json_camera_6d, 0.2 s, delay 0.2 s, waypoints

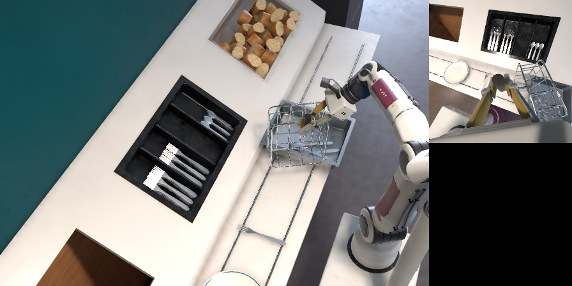R 287 -54 1610, -63 49 61, -7 -81 59, 21. Camera 1643, -6 -64 -77
{"arm": {"position": [0.287, -0.054, 1.610], "rotation": [-0.777, -0.327, -0.539, -0.066, -0.808, 0.586], "gripper": 0.021}}

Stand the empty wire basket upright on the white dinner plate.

{"arm": {"position": [0.247, -0.028, 1.579], "rotation": [-0.786, -0.467, -0.405, -0.069, -0.585, 0.808], "gripper": 0.000}}
